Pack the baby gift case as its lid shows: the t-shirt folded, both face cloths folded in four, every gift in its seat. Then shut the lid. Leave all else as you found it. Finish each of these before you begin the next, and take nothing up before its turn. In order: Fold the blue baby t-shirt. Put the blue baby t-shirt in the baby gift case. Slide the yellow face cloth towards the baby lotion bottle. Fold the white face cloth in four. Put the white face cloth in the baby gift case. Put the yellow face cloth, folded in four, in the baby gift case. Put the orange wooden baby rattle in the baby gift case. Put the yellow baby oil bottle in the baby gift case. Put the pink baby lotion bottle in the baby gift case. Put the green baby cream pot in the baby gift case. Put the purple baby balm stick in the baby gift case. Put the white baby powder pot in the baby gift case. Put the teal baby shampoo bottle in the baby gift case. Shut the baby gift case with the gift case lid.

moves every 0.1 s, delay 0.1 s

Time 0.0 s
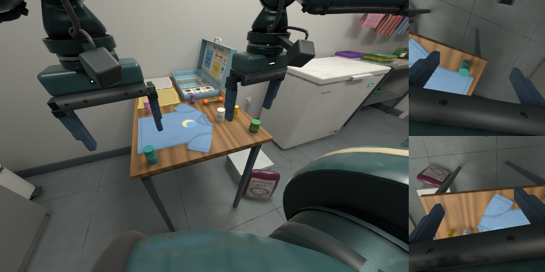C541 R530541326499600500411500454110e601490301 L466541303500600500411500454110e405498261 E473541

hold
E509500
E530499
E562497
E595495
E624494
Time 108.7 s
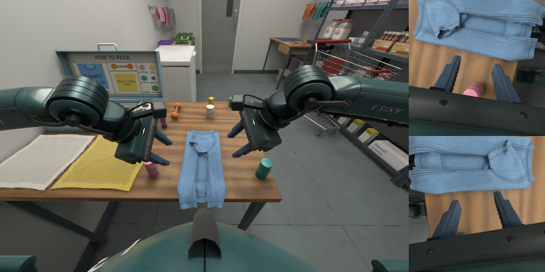C542 R523567321458587525488467594052e618525288 L478569316540587528499531405050e383525281 E500542

R502499493500506503500e504499494 L499499502501500498500
R501500496500504501497e501499498 L499499501
hold
L500500501501500500500
hold
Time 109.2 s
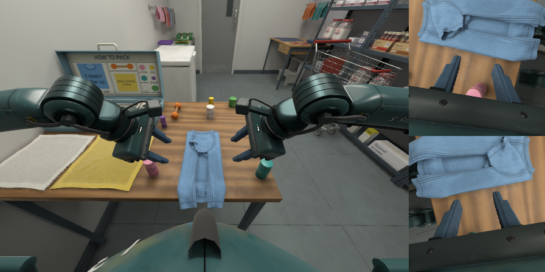C542 R524567318458585531499466594049e620525285 L477569317542585530500533406050e381525280 E500542

hold
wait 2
B496500500
B484501500
B468502500
B455503500
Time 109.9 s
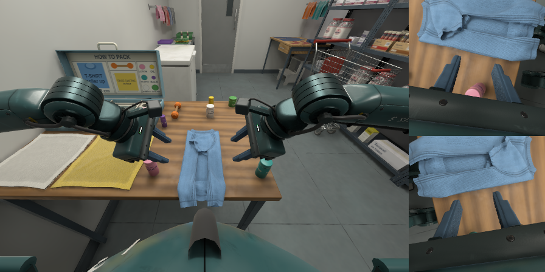C542 R523567318458586530499466594049e620525284 L477569317542585530500534406050e381525279 E500542

R500499498 B448503500
B449503499
B458502499
B473502500
B490501500
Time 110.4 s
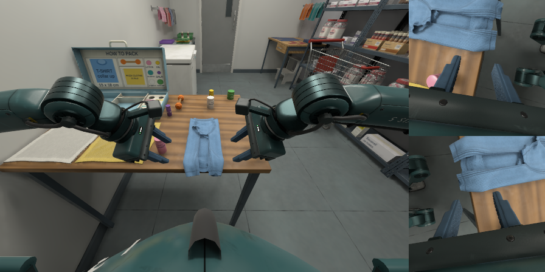C542 R524567318458585531499466594049e620525286 L477569317543585531500534406050e381526280 E500542

hold
hold
hold
hold
hold
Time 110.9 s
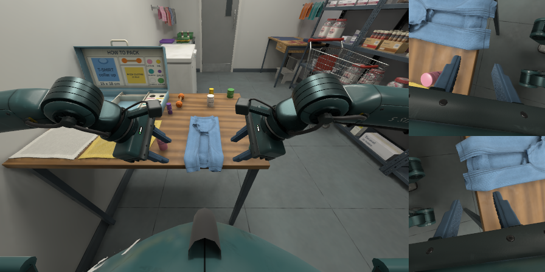C542 R524567318458585530499466594049e620525285 L477569317542585531500534406050e381525280 E500542

R500503502501500500503 L501503502501500500503
R500507504502500500509 L501507505502500500508
R500512508503500501500 L502512509503500499500
R500516512505500501508 L504516513505500499509
R500521516507499501500 L505521516507500499500
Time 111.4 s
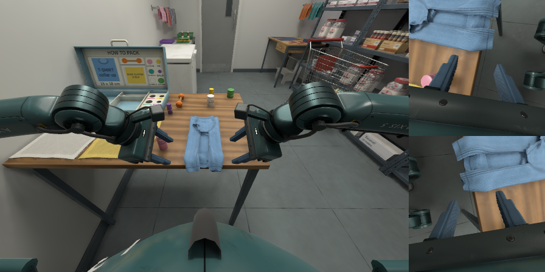C542 R523571320457584533499463593062e620526285 L478572320543584534500537407062e382527280 E500542

R500525517508499501507 L505524519507501499507
R500526516508500501500 L505525518508501499500
R499526514508500501500 L505525515509500499500
R498526510509500501500 L505525512509500499500
R498526507510500501500 L504525508510500500500
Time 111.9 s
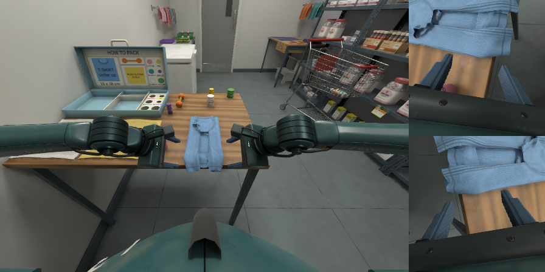C542 R523584329455577545500450587073e621535286 L481585329545577545500550414074e384534284 E500542

R497524503511500500500e499518501 L504524504510500500500e504518503
R496522501510500500503 L504523501510500500503e503518502
R494518500509499500500 L506518501509500500500
R492515500508499500500 L508514500508500500500
R491509500506500500500 L510509500506500500500
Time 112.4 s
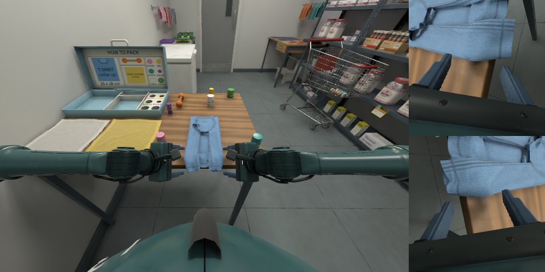C542 R520595330454568557500435576076e619545287 L484597331545568558500564424077e386544286 E500542

R489505500 L510505500504500500500
R488502500502500500500 L512501501
R487500501502500500500 L512500501501500500500
R489500501 L512500501501500500500
R490500500501500500500 L509500500501500500500
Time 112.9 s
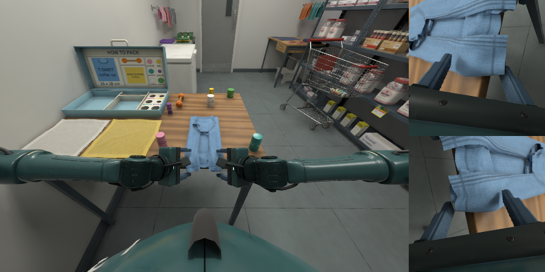C542 R514597330454564561500431573076e614551291 L490599331545565561500569427077e390550290 E500542

R493500500 L507500500501500500500
R496500500 L504500500
L502500500
R499500500
hold
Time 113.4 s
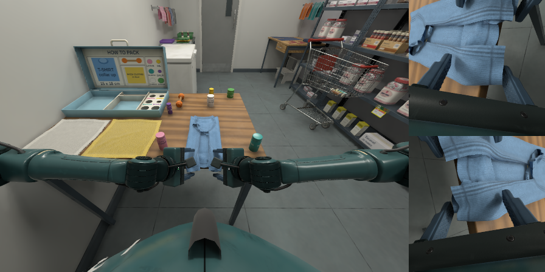C542 R512598330454564562500431572076e612552293 L493599331545564562500569428077e393551292 E500542

hold
R500499499500500500495 L500499499500500500495
R500498499500500500483 L500498499500500500483
R501496498 L500497498
R501495496501500499478 L500496496500500500481
